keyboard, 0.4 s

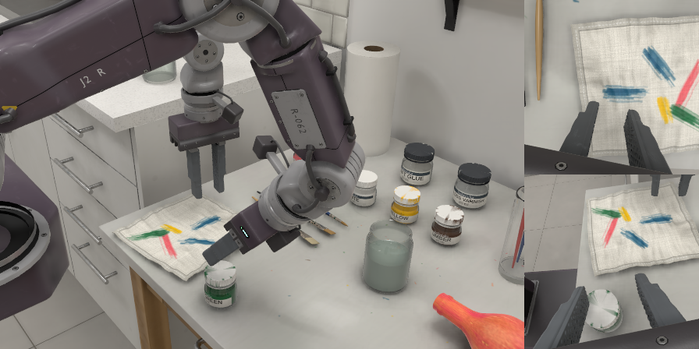R -52 532 702, -51 74 44, 65 0 76, 56. L -99 554 904, 0 100 -1, -87 0 -49, 32. Camera 624, 0 50 86, 100 0 0

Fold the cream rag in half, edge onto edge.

R> d10 f2 w39 k4 l5 x7 L> a9 f13 w61 q13
